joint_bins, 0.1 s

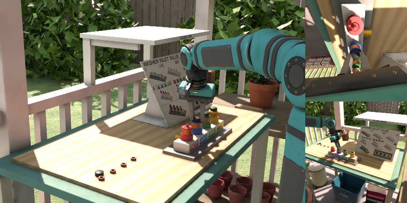R joints 13 -7 108 -10 67 40, 606 -162 114, 17 -21 -96, 77 64 0, 24. Base. Camera -384 609 517, 83 -49 -27, -51 -86 2

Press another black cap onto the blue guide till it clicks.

128 128 128 128 128 128 41 128 128 128
